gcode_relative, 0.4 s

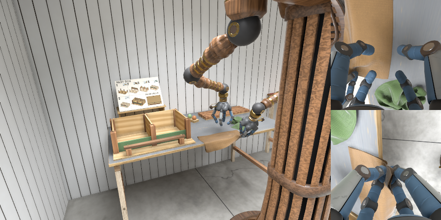R 513 -170 29, 47 -1 -88, -61 72 -33, 4, tips 0 -10 179, 12 5 181, 2 13 183, -9 -2 183. L 644 -65 106, 0 0 -100, 72 70 0, 72, tips 0 46 179, 46 0 179, 0 -46 179, -46 0 179. Base. Camera -576 789 683, 91 -27 -30, -31 -95 -7

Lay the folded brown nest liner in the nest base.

T1 G91 G1 X0.0 Y0.0 Z0.0 A0.0 B0.0 C0.0 S0.0
T2 G91 G1 X-0.4 Y-39.9 Z-14.6 A0.0 B0.0 C0.0 S71.6
